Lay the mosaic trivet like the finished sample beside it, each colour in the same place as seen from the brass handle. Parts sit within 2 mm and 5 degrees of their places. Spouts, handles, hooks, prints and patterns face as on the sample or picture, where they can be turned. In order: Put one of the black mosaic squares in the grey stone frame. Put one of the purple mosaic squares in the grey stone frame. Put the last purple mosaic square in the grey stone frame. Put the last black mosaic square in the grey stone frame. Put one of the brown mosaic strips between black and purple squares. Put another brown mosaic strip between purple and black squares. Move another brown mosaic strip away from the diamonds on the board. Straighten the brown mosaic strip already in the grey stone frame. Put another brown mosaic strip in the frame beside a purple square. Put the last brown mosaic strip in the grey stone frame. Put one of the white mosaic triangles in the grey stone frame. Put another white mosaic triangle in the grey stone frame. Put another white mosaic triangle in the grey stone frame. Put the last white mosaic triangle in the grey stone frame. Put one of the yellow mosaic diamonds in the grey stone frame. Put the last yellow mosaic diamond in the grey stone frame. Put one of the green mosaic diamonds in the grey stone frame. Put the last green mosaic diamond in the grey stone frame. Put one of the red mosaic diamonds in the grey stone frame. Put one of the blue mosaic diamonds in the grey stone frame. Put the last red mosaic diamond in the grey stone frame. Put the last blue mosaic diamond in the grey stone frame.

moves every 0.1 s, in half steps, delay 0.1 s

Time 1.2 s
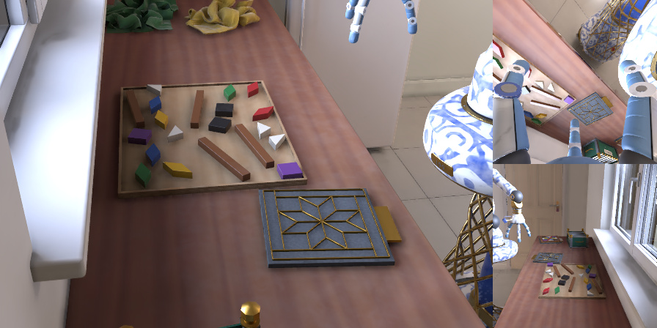C533 R566601540500600500542500409142t500418647i571541647m429541647e634502512

hold
R500494500
R500482500e500482500
R500470500e498466500
R500466500e496462500
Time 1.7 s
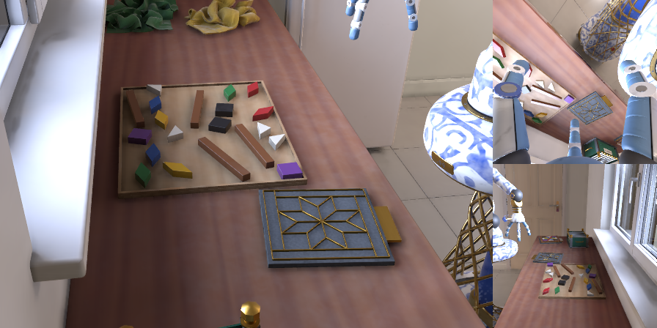C533 R566598540500600500542500409142t500418647i571541647m429541647e634501512

R500478500e498474500
hold
hold
hold
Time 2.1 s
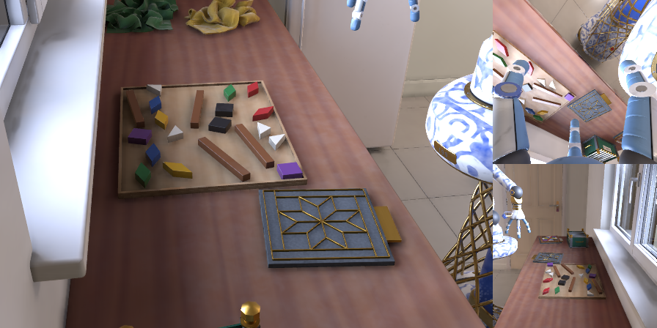C533 R566595540500600500542500409142t500418647i571541647m429541647e634495512

R500498500
hold
B502497497
B507489489
B515476477
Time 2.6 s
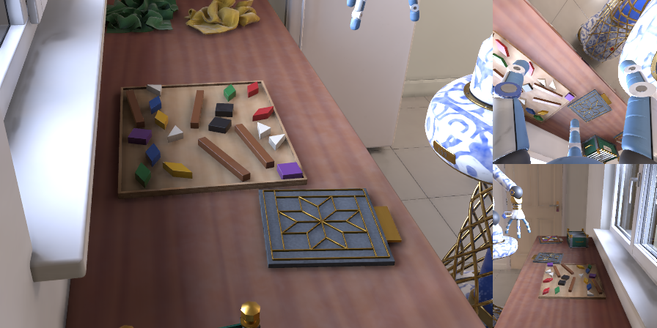C533 R566594541500600500542500409142t500418647i571541647m429541647e634495512

B523464464
B529455455
B531450451
B530450451
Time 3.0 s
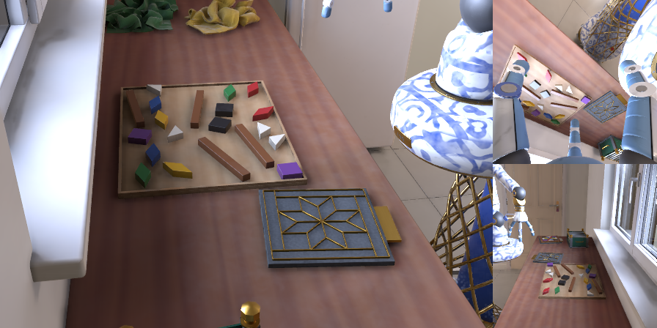C533 R554594559500600500531500405142t500418647i571541647m429541647e620495522

B527455456
B523464464
B516476476
B507489488
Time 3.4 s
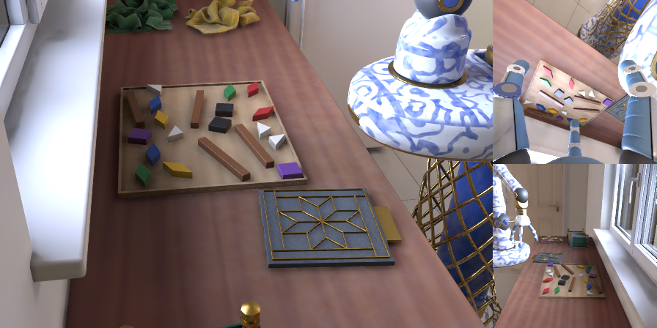C533 R543595582500600500520500402142t500418647i571541647m429541647e604495538

hold
hold
hold
hold
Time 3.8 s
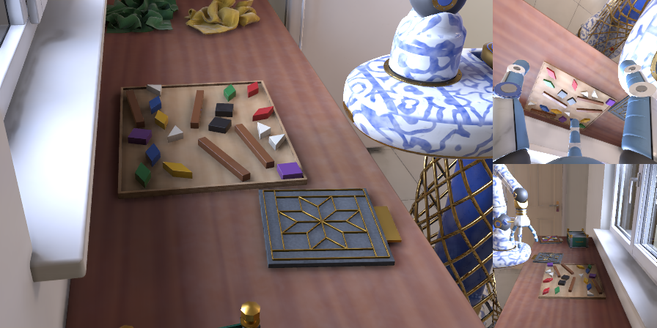C533 R543594583500600500519500402142t500418647i571541647m429541647e601495540

hold
hold
R498500501
R485508501504502499500
R463522498508504499500
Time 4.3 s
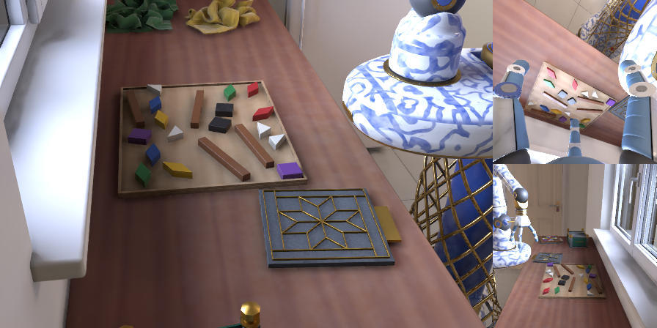C533 R542595583500600500519500402142t500418647i571541647m429541647e601495540

R439542494510504499500
R419566488510506499500
R414590477506508498500e381514512
R415606464501508502500e385524530
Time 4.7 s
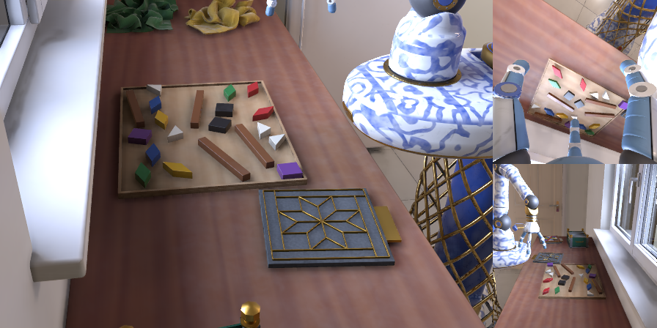C533 R531603582502600506515506401142t500418647i571541647m429541647e586496540

R426610454491510505500e399530544
R443594452489508506500e421530541
R463566462489506506500e450524532
R481534477493504505500e477514519
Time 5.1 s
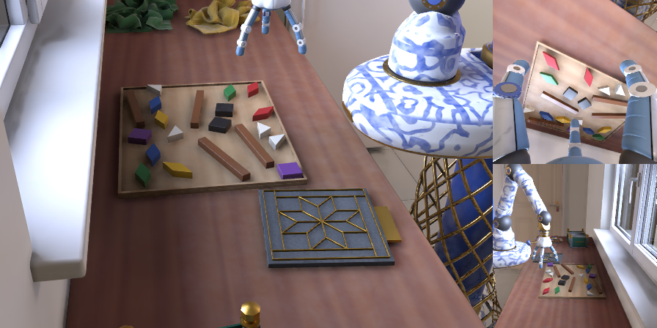C533 R515626573502600502509502400142t500418647i571541647m429541647e564501547

Re494504508
hold
R500500500
hold
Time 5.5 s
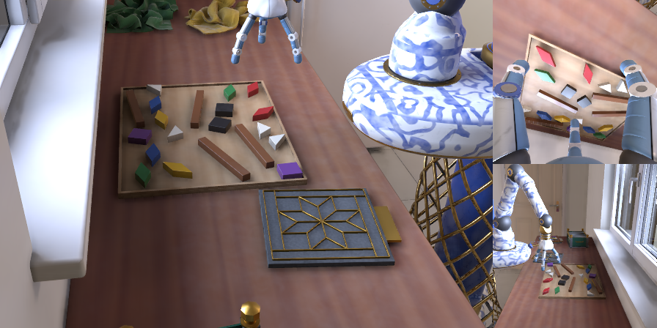C533 R514629571500600500507500400142t500418647i571541647m429541647e561503549

Rt500505500i496498500m504498500
R498500501t500510500i491495500m509495500
R495504498t500511500i490494500m510494500
R490508495501502502500t500510500i491495500m509495500
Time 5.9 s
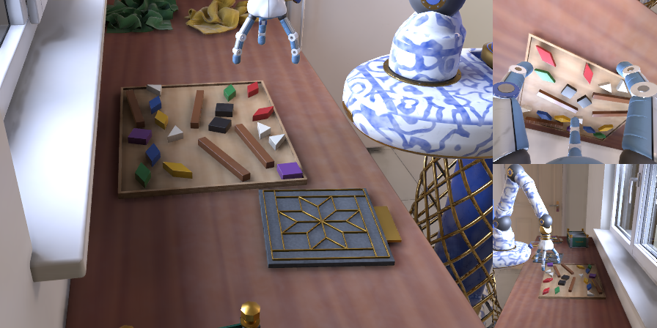C533 R514629571500600500507500400133t500426647i564537647m436537647e561503550

R487512494t500507500i491495500m509495500
R485516493500502500500t500506500i491495500m509495500
R480520492500502500500t500505500i491495500m509495500
R475522490498504501500t500506500i491495500m509495500
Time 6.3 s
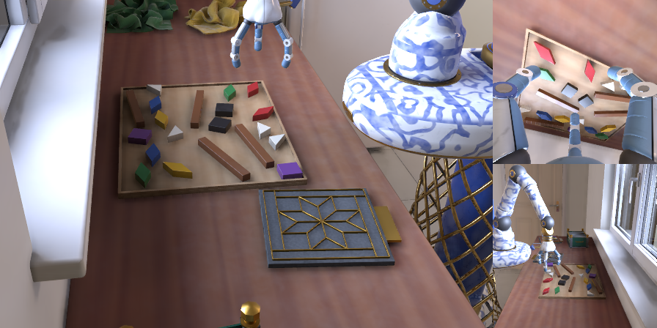C533 R511632570500600500506500400110t500435647i553531647m447531647e558505550

R472526487498504501500t500507500i491494500m509494500
R470528487500504500500t500508500i491494500m509494500
R468528488501504502500t500508500i490494500m510494500
R470528487501504502500t500508500i490495500m510495500
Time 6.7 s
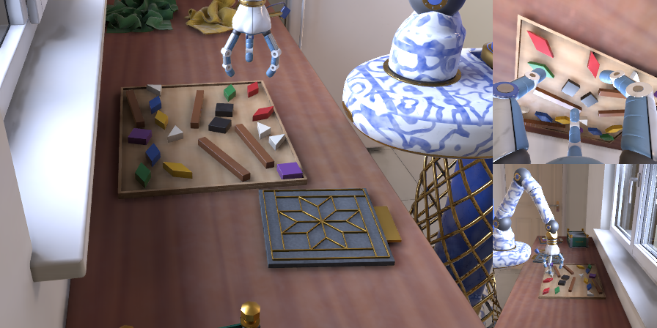C533 R505638567500600500503500400087t500444647i543524647m457524647e551508551

R470526487500504500500t500508500i495498500m505498500
R470526487500504500500t500508500i496498500m504498500
R472526487501504502500t500510500
R475524490501504502500t500505499i490494498m510494498
